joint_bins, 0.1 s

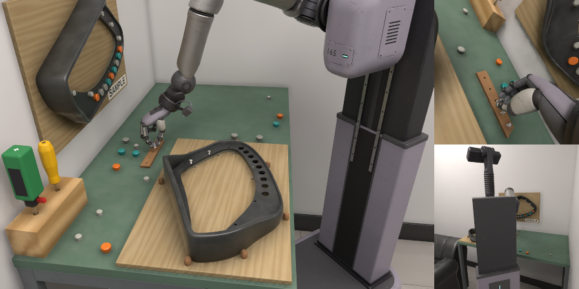R joints 115 11 -11 98 -1 20 9, 527 -291 40, 0 0 -100, 94 -35 0, 3, tips 13 32 104, 20 48 105, 5 47 105, -8 34 53. Torso joints 806. Base. Camera 880 645 583, -45 -75 -49, -85 53 -1

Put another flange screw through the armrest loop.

133 118 129 145 140 138 131 2 128 128 128 128 128 128 128 128 128 128 128 128 128 128 128 128
